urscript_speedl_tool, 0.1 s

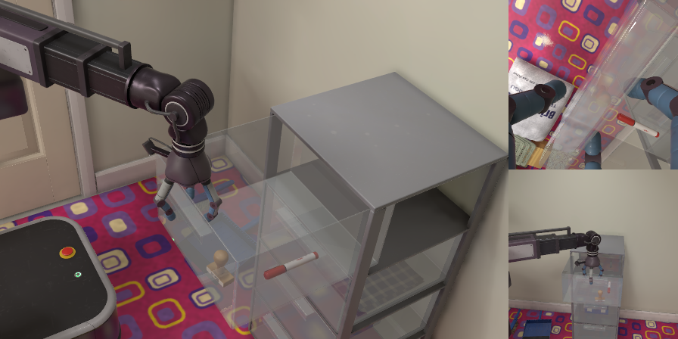R -72 845 881, 0 100 0, 86 0 52, 63, tips 0 -37 146, 35 20 147, -35 20 146. Camera 1031, 4 64 77, 100 -7 0

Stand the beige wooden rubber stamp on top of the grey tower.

speedl(in_tool([-0.001, -0.001, 0.000, 0.00, 0.00, 0.00]), a=5)
rq_move(147)
set_thumb([0.000, 0.000, 0.000])
set_index([0.000, 0.000, 0.000])
set_middle([0.009, -0.008, -0.003])
